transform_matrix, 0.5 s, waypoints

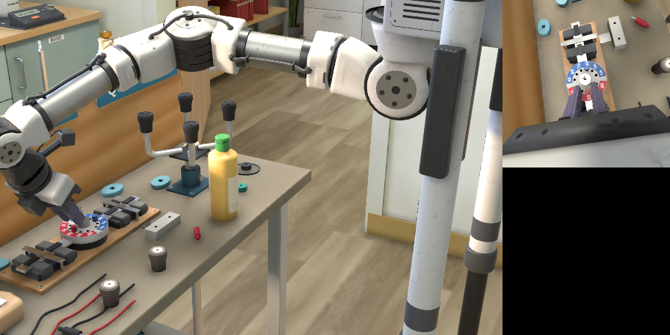R 710 303 71, 5 -56 -83, -100 -9 0, 18. Base. Camera -150 992 641, 52 -75 -41, -82 -57 -1
matrix: 0.072 -0.996 0.047 0.710 -0.822 -0.086 -0.563 0.303 0.565 0.002 -0.825 0.071; gripper: 0.018
base: 0.000 0.000 0.000

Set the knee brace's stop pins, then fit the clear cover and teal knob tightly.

matrix: 0.278 -0.946 0.164 0.708 -0.798 -0.323 -0.509 0.279 0.534 0.011 -0.845 0.150; gripper: 0.030
